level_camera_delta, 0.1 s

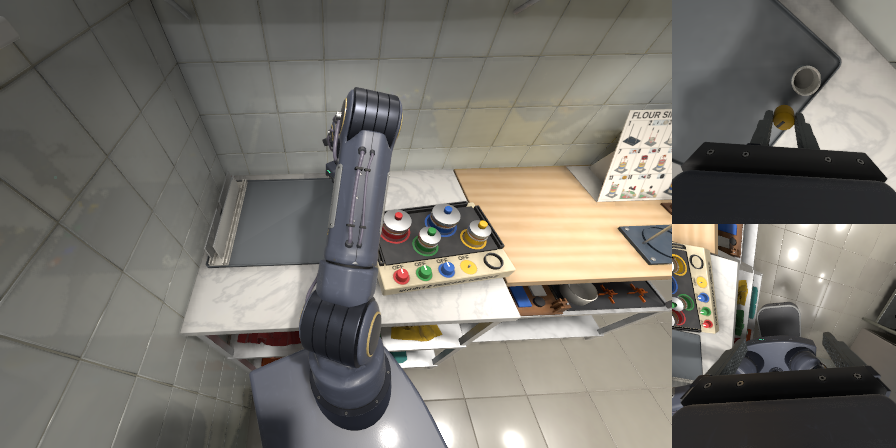R 398 254 -1, 0 100 0, 38 0 -93, 110. L 25 658 661, 0 100 0, 84 0 54, 31. Base. Head 68 52. Camera 717, 0 79 61, 100 0 0

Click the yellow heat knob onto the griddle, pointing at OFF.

R500500500500500500500 L516452486500514500490 B500500500 E499500
